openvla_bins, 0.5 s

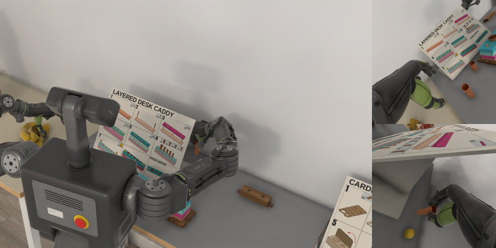R 49 79 2017, 1 58 81, -75 -53 39, 15, tips 15 30 124, 24 59 126, 6 60 125, -10 41 58, -21 40 52. L -529 11 1920, 28 69 66, -80 55 -25, 70, tips 15 -5 124, 24 -89 125, 6 -90 125, -10 -40 66, -21 -39 59. Base. Camera 1300, 4 -82 -57

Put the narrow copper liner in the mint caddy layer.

187 134 76 128 128 128 1 128 128 128 128 128 128 128 128 128 127 129 127 127 129 127 128 128 128 128 128 128 186 128 128 128 128 128 128 128 128 128 128 128 128 128 128 128 128 128 128
